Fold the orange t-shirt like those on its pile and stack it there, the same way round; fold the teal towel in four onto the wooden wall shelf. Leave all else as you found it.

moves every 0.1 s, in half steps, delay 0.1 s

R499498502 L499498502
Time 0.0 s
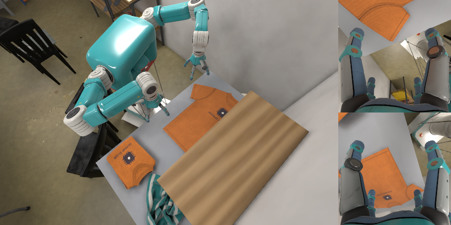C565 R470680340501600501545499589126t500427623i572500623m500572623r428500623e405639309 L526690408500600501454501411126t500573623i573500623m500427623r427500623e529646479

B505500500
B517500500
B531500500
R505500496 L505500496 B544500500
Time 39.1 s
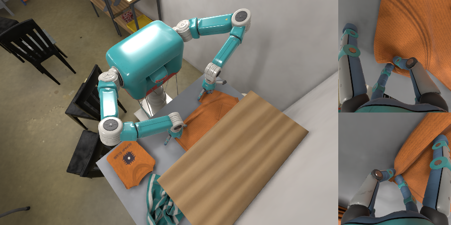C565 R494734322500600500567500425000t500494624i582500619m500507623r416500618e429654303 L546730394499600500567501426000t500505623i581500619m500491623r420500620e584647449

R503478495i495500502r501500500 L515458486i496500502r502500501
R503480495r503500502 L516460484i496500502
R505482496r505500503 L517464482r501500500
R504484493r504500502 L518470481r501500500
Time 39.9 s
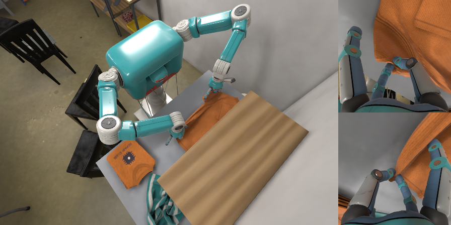C565 R496727319500600500567500425000t500494624i575500621m500507623r421500621e429652303 L553716386499600500567501426000t500505623i576500622m500491623r425500622e582643450

R508490491r502500500 L526478472
R510490490r503500501 L526480472e493492486
R510490490 L527484470e494496484
R510492490 L527486470
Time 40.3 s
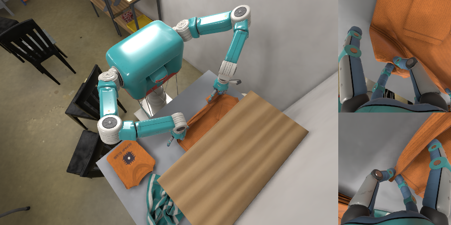C565 R498725317500600500567500426000t500494624i575500621m500507623r423500621e430652304 L559712380499600501567501426000t500505623i576500622m500491623r425500622e581642447

R508494491 L524490475
R507496493 L519492479498500499500
R503496495 L511494488
R501498498 L505496496
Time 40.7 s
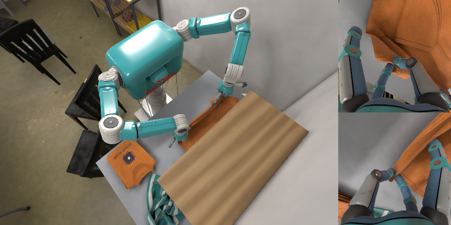C565 R500724315500600500567500425000t500494624i575500621m500507623r424500621e431652304 L564710374499600500567501426000t500505623i576500622m500491623r425500622e580643444

hold
hold
hold
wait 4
R501496498 L503500495
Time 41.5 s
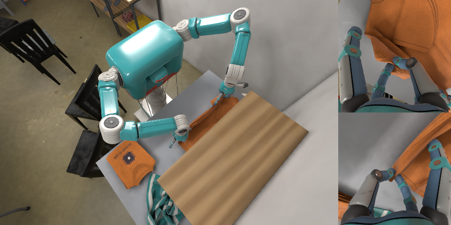C565 R501724315500600500567500425000t500494624i575500621m500507623r424500621e431652304 L565710373500600500567500426000t500505623i576500622m500491623r425500622e580643443

R502496497 L511502488
R506498495 L516506480
R508500491 L522508474
R510500490 L526510472
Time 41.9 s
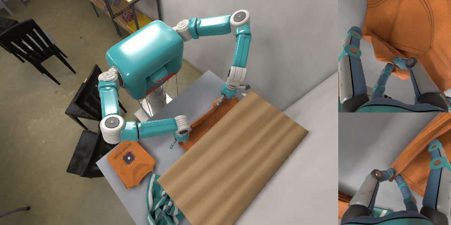C565 R502725313500600500567500425000t500494624i575500621m500507623r424500621e432653304 L569712369500600500567500426000t500505623i576500622m500491623r425500622e580645440

R510498490 L527512470
R508498491 L527514470
R508500491 L526516469
R508502491 L526518472
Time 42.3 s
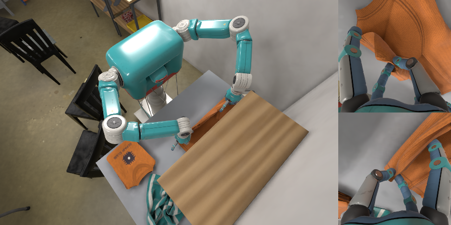C565 R504725311500600500567500425000t500494624i575500621m500507623r424500621e434654305 L574715363500600500567500426000t500505623i576500622m500491623r425500622e579648435

R508502491 L526518472
R508502491 L525520474
R507504493 L524522472
R507506493 L522524474
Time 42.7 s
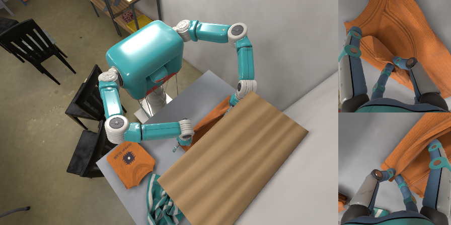C565 R506726309500600500567500425000t500494624i575500621m500507623r424500621e435655305 L579720357499600500567500426000t500505623i576500622m500491623r425500622e577653429

R506508492 L523526477
R504510493 L522524479
R503510495 L519524479
R504508498e508502503 L514518483
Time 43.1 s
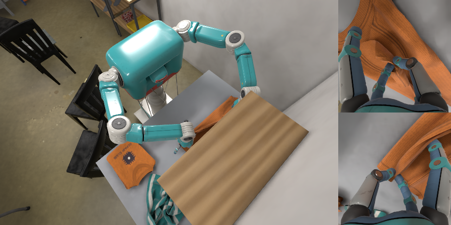C565 R508729307500600500567500425000t500494624i575500621m500507623r424500621e437657305 L585726351499600500567500426000t500505623i576500622m500491623r425500622e574660422

R502504497e508500503 L510512490
R501500498 L505506496
hold
hold
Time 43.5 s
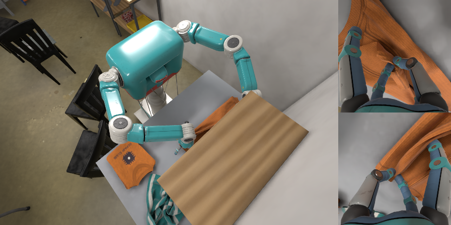C565 R508730306500600500567500425000t500494624i575500621m500507623r424500621e438657305 L586729349499600500567500426000t500505623i576500622m500491623r425500622e573663420

hold
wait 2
R500496500t500530475m500463463 L501496498m500538463
R501496498t500521483i505500498m500471474r496500498 L504496498t500480483i504500498m500530474r495500498
R504498498t500500495i510500495m500494492r487500493 L504498498t500501495i512500493m500507492r488500494
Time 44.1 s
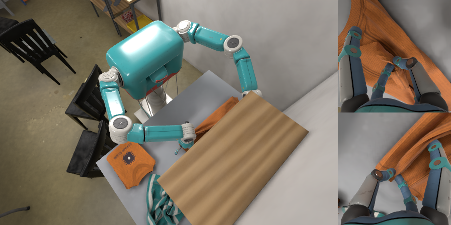C565 R508730306500600500567500425000t500494624i576500621m500507623r424500621e438657305 L587729349500600500567500426000t500505623i576500622m500491623r424500622e573663419

R505498496t500483499i515500491m500516499r483500490 L502498497t500519500i516500490m500485500r482500488
R503498495t500479500m500521501r486500491 L502496497t500522501i514500491m500480501r486500490
R503496495t500480501i510500493m500522503r490500493 L502496497t500520502i510500493m500479503r491500493
R504496498t500492501i507500495m500511502 L504496498t500508501i506500495m500490502r495500496
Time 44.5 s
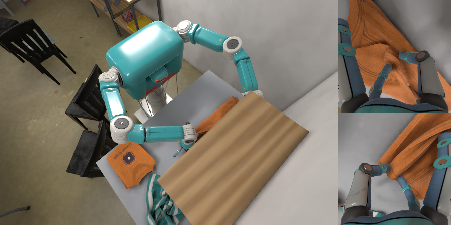C565 R509730305500600500567500425031t500477622i589500614m500521622r407500612e439658306 L587729348500600500567500426031t500523623i592500612m500479622r408500612e572663418

R504496498t500499501i505500496m500503501 L504498498t500501500
R503498495 L502498497
R503498495m500499500 L502496497i502500498r499500499
R504498498t500501500i501500499r498500498 L502496497
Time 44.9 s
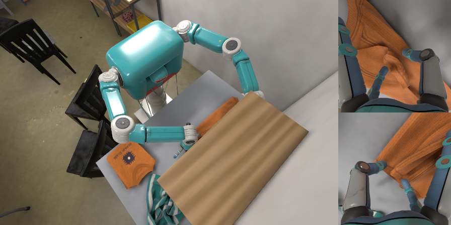C565 R510730304500600500567500425041t500473623i595500609m500527623r405500610e440659306 L589729347500600500567500426041t500527623i594500610m500473624r404500609e571664417

R504496498 L504496498
hold
hold
hold
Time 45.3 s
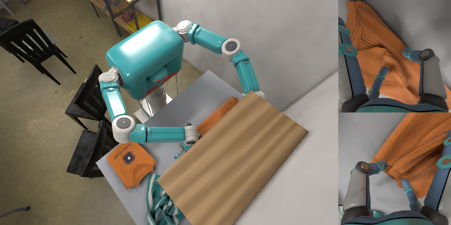C565 R511730303500600500567500425041t500473623i596500608m500527623r405500610e441659306 L589729346500600500567500426041t500527623i594500610m500473624r404500608e570665416

hold
R508496491 L507494493
R518494481 L513492487
R520490477502500501500 L513486487
R514482483 L513478495
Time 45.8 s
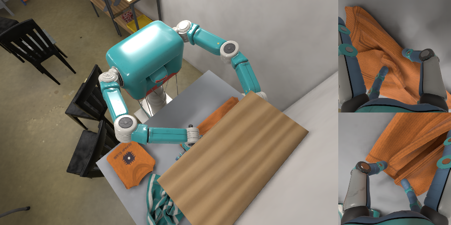C565 R514730300500600500567500426041t500473623i596500608m500527623r405500610e442660307 L591728344499600500567500426041t500527623i594500610m500473624r404500608e568666413

R503466495 L509462508
R494454505 L504452522
R489454512 L505454532
R487466513e484474499 L503464538
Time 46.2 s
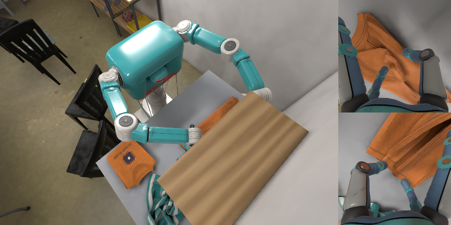C565 R514723300500600500567500426041t500473623i596500608m500527623r405500610e443658308 L593720347500600500567500426041t500527623i594500610m500473624r404500608e569663414

R487476513 L500472539
R485482514 L497478539
R485486514 L492482543
R485486514 L490482547
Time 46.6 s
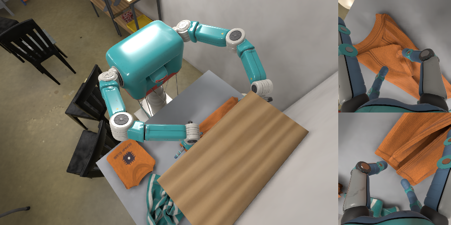C565 R511718302500600500567500426041t500473623i596500608m500527623r405500610e440654307 L593715355500600500567500426041t500527623i594500610m500473624r404500608e575656424

R483486518 L488482550
R482488516 L487484551e518474551
R483490518 L483488554e516474555
R483492518 L479490556
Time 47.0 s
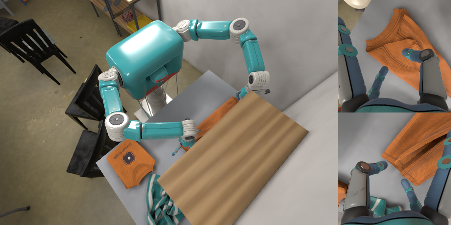C565 R508716305500600500567500426041t500473623i596500608m500527623r405500610e437651306 L591712365500600500567500426041t500527623i594500610m500473624r404500608e580651436

R482494519 L478492557
R483494518 L478492553
R485496514 L482494544
R490496510 L486496534
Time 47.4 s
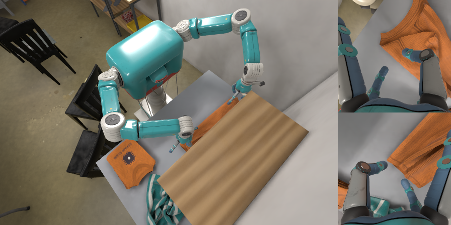C565 R505715309500600500567500426041t500473623i596500608m500527623r405500610e434650306 L587711377500600500567500426041t500527623i594500610m500473624r404500608e583647448

R494498505 L492498519
hold
hold
hold
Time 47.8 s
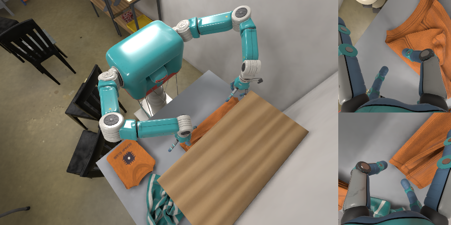C565 R504716310500600500567501426041t500473623i596500608m500527623r405500610e433650305 L586711380500600500567500426041t500527623i594500610m500473624r404500608e584646452

R511500502 L494504491
R522504503498500499500 L489512478
R532512503 L485524465
R536518500 L484532463
